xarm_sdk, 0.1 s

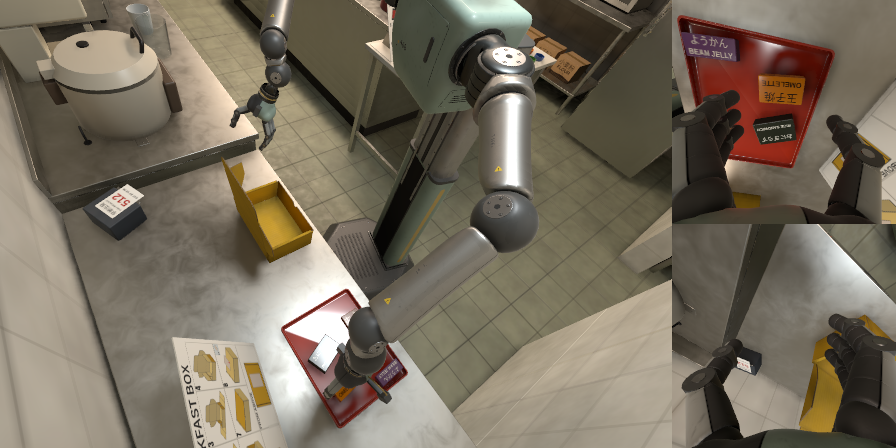R 544 -181 987, 42 1 -91, -75 57 -34, 100, tips 0 -59 145, 23 58 147, 0 58 147, -23 58 147. L 460 624 912, -3 0 -100, 92 38 -3, 102, tips 0 61 145, 23 -57 147, 0 -58 147, -23 -57 146. Base. Camera 660 730 1780, -29 -50 -81, -94 31 15
right.set_servo_cartesian([544.0, -180.9, 987.2, -159.4, 14.3, -122.1])
right.set_gripper_position(675)
right.move_thumb(0.0, -59.4, 145.2)
right.move_index(23.0, 57.7, 146.8)
right.move_middle(0.0, 58.4, 146.5)
right.move_ring(-23.0, 58.2, 146.9)
left.set_servo_cartesian([460.3, 624.4, 911.6, -178.4, -0.8, 112.6])
left.set_gripper_position(684)
left.move_thumb(0.0, 60.9, 145.5)
left.move_index(23.0, -57.3, 146.6)
left.move_middle(0.0, -58.3, 146.7)
left.move_ring(-23.0, -57.1, 146.5)
base.move(0.0, 0.0, 0.0)

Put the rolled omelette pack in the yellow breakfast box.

right.set_servo_cartesian([543.7, -181.0, 987.4, -159.4, 14.4, -122.1])
right.move_thumb(0.0, -59.3, 145.4)
right.move_index(23.0, 57.8, 146.3)
right.move_middle(0.0, 58.5, 146.4)
right.move_ring(-23.0, 58.7, 146.7)
left.set_servo_cartesian([456.4, 624.6, 904.2, -179.6, -0.2, 113.0])
left.set_gripper_position(644)
left.move_thumb(0.0, 59.1, 145.0)
left.move_index(23.0, -55.7, 146.7)
left.move_middle(0.0, -54.6, 146.8)
left.move_ring(-23.0, -55.5, 146.5)
base.move(0.0, -0.1, 0.0)
